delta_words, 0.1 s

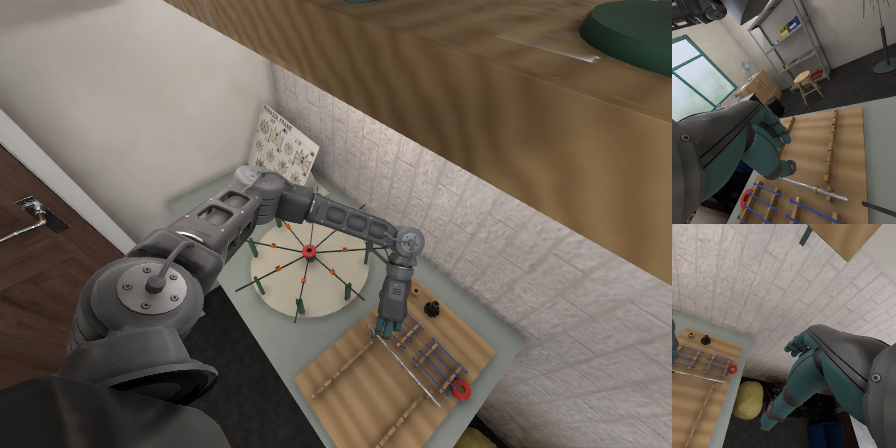R 204 339 -42, 0 100 0, 92 0 40, 96, tips 15 -12 123, 21 106 124, 4 106 125, -13 107 122. L 118 690 234, -4 98 -21, 22 22 95, 28, tips 15 -26 124, 24 -68 125, 6 -68 125, -10 -40 66. Base. Camera 1640, 0 78 63, 100 0 0

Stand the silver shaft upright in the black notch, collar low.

R right 0 tipaway 0 L right 27 up 6 near 30 tipaway 2 cw 13 tipright 2 open 1t500500500i500500500m500500500r500500500
